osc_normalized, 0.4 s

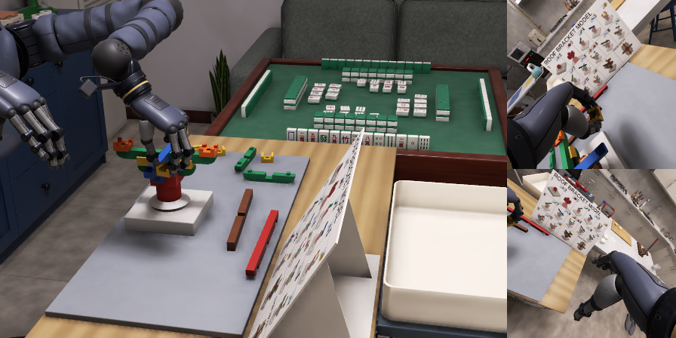R 424 -334 329, 0 0 -100, 100 0 0, 96, tips 15 -12 123, 21 106 124, 4 106 125, -13 107 122, -28 104 102. L 522 -49 194, 6 -1 -100, -98 18 -6, 26, tips 15 -24 125, 24 -64 126, 6 -66 125, -10 -41 57, -22 -41 52. Camera 1033 -1199 743, -26 87 -41, 96 28 -2

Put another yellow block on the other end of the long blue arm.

[0.000, 0.000, 0.000, 0.000, 0.000, 0.000, -1.00, 0.000, 0.000, 0.000, 0.000, 0.000, 0.000, 0.000, 0.000, 0.000, 0.000, 0.000, 0.000, 0.000, 0.000, 0.000, -0.289, 0.203, 0.026, -0.006, 0.002, 0.353, 0.77, 0.000, 0.000, 0.000, 0.000, 0.000, 0.000, 0.000, 0.000, 0.000, 0.000, 0.000, 0.000, -0.004, -0.011, -0.009]
